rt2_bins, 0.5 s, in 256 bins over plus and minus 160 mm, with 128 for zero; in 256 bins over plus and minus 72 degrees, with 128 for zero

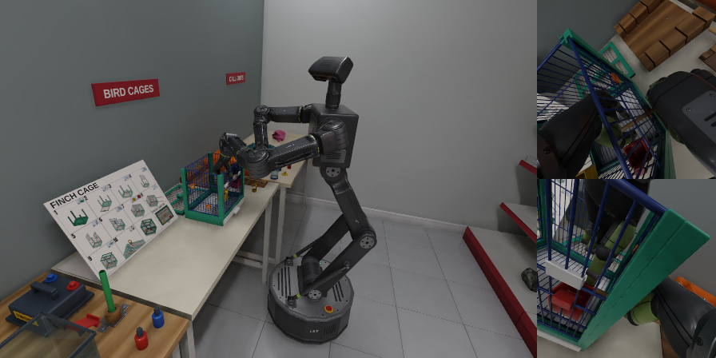R 479 -32 91, 24 12 -96, 94 -28 20, 5, tips 15 36 124, 23 56 126, 6 56 126, -10 43 56, -22 42 51. L 500 38 122, -36 10 -93, -89 25 38, 11, tips 15 -28 124, 15 -65 125, 7 -43 74, -10 -40 66, -21 -39 60. Base. Camera 285 1256 691, 1 -91 -41, -100 -3 5

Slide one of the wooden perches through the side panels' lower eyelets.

0 128 128 128 128 128 128 255 129 128 128 128 128 128 128 128 128 128 128 128 128 128 128 129 127 102 128 128 128 227 128 128 128 128 128 128 128 128 128 128 128 128 128 128 128 128 128 128
